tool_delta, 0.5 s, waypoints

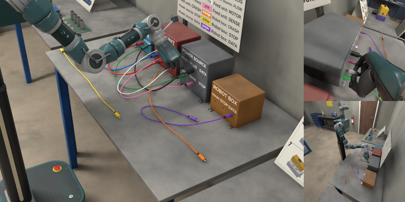R 114 888 1547, 31 93 21, 45 6 -89, 2, tips 17 34 106, 19 57 108, 7 46 62, -10 43 55, -22 42 50. Base. Camera 989, 0 57 82, 100 0 0

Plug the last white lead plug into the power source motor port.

R511498503499500504498t502514493i503486491m500500500r499500501l501500499 B500500500
